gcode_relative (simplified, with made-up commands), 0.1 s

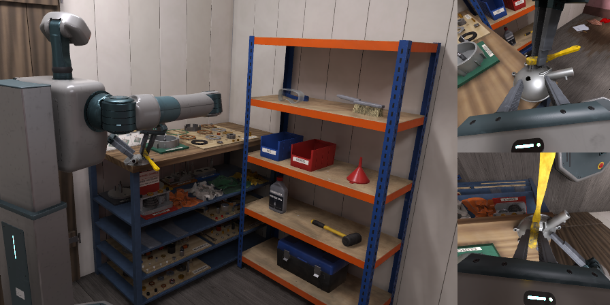R 580 122 922, 3 41 -91, -89 42 16, 21. L 555 188 905, 47 -60 -65, -79 -62 0, 58. Base. Camera -823 -1152 1470, 84 47 -28, 50 -86 4

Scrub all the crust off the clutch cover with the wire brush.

T1 G91 G1 X-5.5 Y1.6 Z0.7 A0.0 B0.0 C0.0 S0.3
T2 G91 G1 X0.0 Y0.0 Z0.0 A0.0 B0.0 C0.0 S57.5
